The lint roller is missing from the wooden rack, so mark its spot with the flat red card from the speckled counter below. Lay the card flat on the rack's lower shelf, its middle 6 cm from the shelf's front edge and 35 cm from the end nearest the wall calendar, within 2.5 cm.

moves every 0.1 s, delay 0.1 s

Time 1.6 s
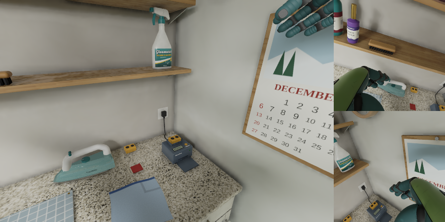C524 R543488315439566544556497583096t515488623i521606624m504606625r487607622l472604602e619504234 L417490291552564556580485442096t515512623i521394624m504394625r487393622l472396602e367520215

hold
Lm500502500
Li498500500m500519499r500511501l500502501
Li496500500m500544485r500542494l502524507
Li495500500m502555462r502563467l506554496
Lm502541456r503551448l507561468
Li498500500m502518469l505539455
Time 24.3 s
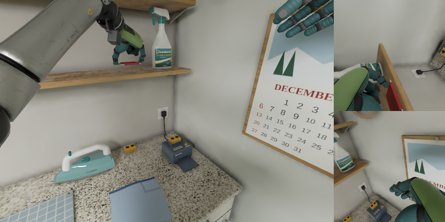C524 R543488315439566544556497583096t515488623i521606624m504606625r487607622l472604602e619504234 L465511391464573558415500447051t514498624i515408625m506455564r490458557l479458552e431524292

L484509526509500506500
L482509530510500507500
L482510530511500507500
L482510528511501506500
L486509522508500504500
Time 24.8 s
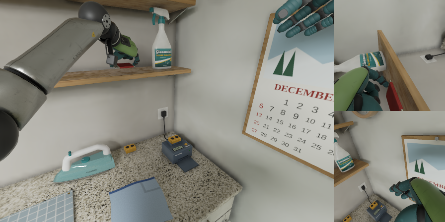C524 R543488315439566544556497583096t515488623i521606624m504606625r487607622l472604602e619504234 L455516407456555571415500448051t514498624i515408625m506455564r490458557l479458552e430530294

L491509516505500503500
L495508510503500502500
L495508507
L495508506
L497509506t502491501i500509501
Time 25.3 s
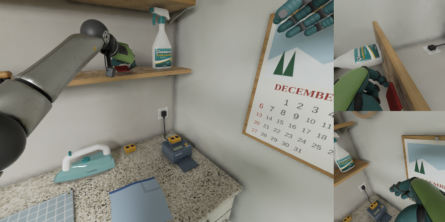C524 R543488315439566544556497583096t515488623i521606624m504606625r487607622l472604602e619504234 L452520413455550573415500447051t514498624i515408625m506455564r490458557l479458552e431532295

L497509505501500501500
L497508505e498500500
L498505503500500500500
Lt499491500
hold
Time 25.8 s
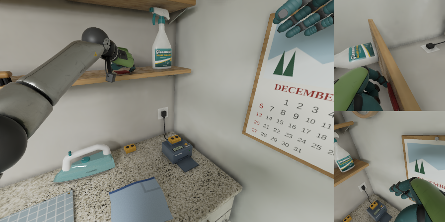C524 R543488315439566544556497583096t515488623i521606624m504606625r487607622l472604602e619504234 L451524415454550574415500447052t514498624i515408625m506455564r490458557l479458552e431533296

hold
L500502500
L500503500
Lt502491501
hold
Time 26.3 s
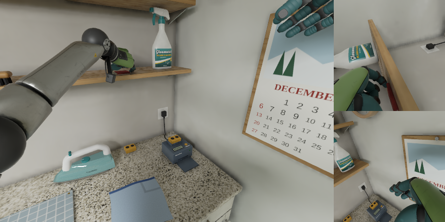C524 R543488315439566544556497583096t515488623i521606624m504606625r487607622l472604602e619504234 L451524415455550574415500448052t512498624i514408625m506455564r490458557l479458552e430534296

hold
L499501501t501495500i500505500
L499500501t500500499i500499500
Lt500501500
L500500500t500502500i500498500
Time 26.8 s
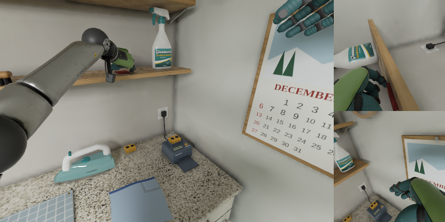C524 R543488315439566544556497583096t515488623i521606624m504606625r487607622l472604602e619504234 L450524415455550574415500448054t513499624i514406625m506455564r490458557l479458552e431533296

Lt500502500i500498500
L500499500t500503500i500497500
L502493497t501508500i501493500m500501504r500500502l500501502
L504487494t502509500i501493500m500500506r500500504l500500503
L507485489499500499500t502506500m500500506r500501503l500502505
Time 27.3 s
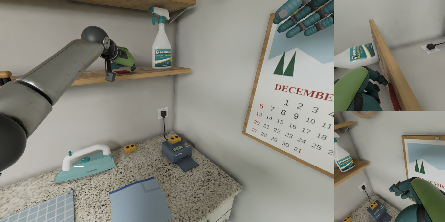C524 R543488315439566544556497583096t515488623i521606624m504606625r487607622l472604602e619504234 L451521414454550574415500448066t513508624i515398625m506456568r490458559l478459554e431532295

L510485485498500498500m500500505l500500503
L513486478496500498500m500501504r500500502l500500502
L518487470494500496500r500500502l500500502
L522487465492500495500m500500502
L523488463492500495500r500500502
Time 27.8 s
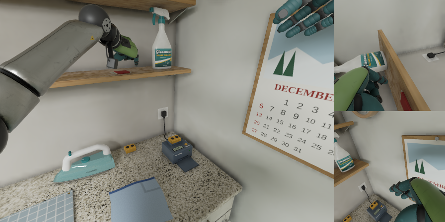C524 R543488315439566544556497583096t515488623i521606624m504606625r487607622l472604602e619504234 L459515402457557570415501448067t515510624i515398625m506457573r490459563l478460558e427529293

L525487462492500495500r500500502
L523488463492500495500l501501501
L522489464492500495500r500500502
L521489467492500495500
L517491475494500497500r500501501
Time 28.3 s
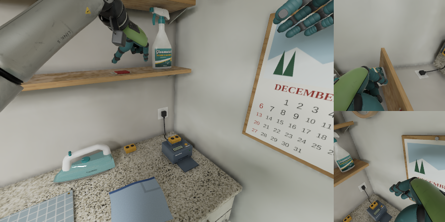C524 R543488315439566544556497583096t515488623i521606624m504606625r487607622l472604602e619504234 L471509381463570561415501447067t515510624i515398625m506456574r490459565l479461559e424523290

L512494482496501498500
L506498491
L501500498498500499500
hold
L500500500500500500500
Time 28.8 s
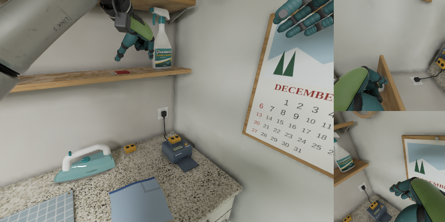C524 R543488315439566544556497583096t515488623i521606624m504606625r487607622l472604602e619504234 L476507375465575557415500448067t515510624i515398625m506456574r490460566l479461559e425521289

hold
hold
hold
hold
hold
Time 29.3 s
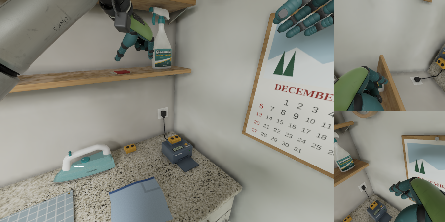C524 R543488315439566544556497583096t515488623i521606624m504606625r487607622l472604602e619504234 L475507375465574557415500448067t515510624i515398625m506456574r490460566l479461559e425521289

hold
hold
hold
hold
hold
